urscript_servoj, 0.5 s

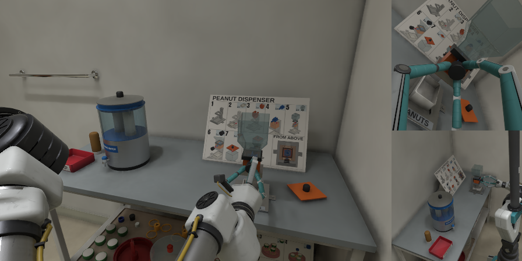R joints 131 130 -129 133 124 -6 17, 532 -452 131, 97 24 0, 23 -94 26, 22, tips 0 -18 198, 16 8 199, -14 9 199. Torso joints 214. Base. Camera -64 -648 480, 79 51 -35, 54 -84 -3
servoj([2.2894, 2.2776, -2.2550, 2.3295, 2.1629, -0.0979, 0.2908])
rq_move(223)
set_thumb([0.000, -0.018, 0.198])
set_index([0.016, 0.008, 0.199])
set_middle([-0.014, 0.009, 0.199])
set_torso([0.214])
set_base([0.000, 0.000, 0.0000])

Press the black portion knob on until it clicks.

servoj([2.2931, 2.2451, -2.2770, 2.3193, 2.1627, -0.0670, 0.2919])
rq_move(244)
set_thumb([0.000, -0.005, 0.194])
set_index([-0.004, -0.002, 0.191])
set_middle([0.003, -0.002, 0.191])
